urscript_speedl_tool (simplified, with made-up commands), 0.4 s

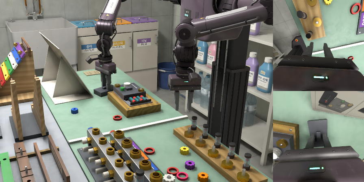R -147 576 1533, 0 100 0, -65 0 76, 28. L 173 506 1130, 0 100 0, -100 0 -9, 35. Base. Camera 613, 0 37 93, 100 0 0

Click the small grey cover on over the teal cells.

right: speedl(in_tool([-0.001, 0.001, -0.004, 0.00, 0.00, 0.00]), a=5)
right: rq_move(255)
left: speedl(in_tool([0.000, 0.000, 0.000, 0.00, 0.00, 0.00]), a=5)
left: rq_move(173)
set_base([0.000, 0.000, 0.000])
